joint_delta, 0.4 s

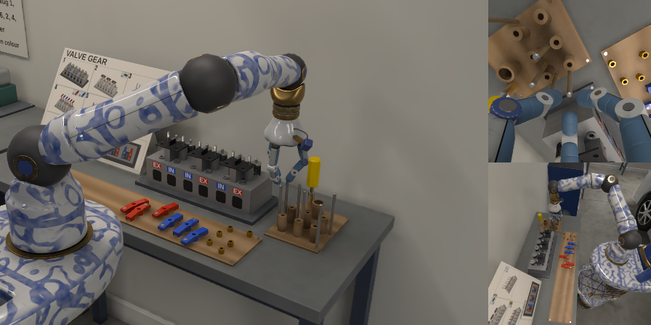R joints 70 61 73 86 -59 77 -112, 519 -255 137, 1 0 -100, -50 87 0, 19, tips 0 -18 147, 15 9 146, -15 9 146. Torso joints 554. Base. Camera -567 -798 737, 78 46 -43, 52 -85 4

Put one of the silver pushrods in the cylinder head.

R499502496502497496500501t500500500i500500500m500500500 B500500500
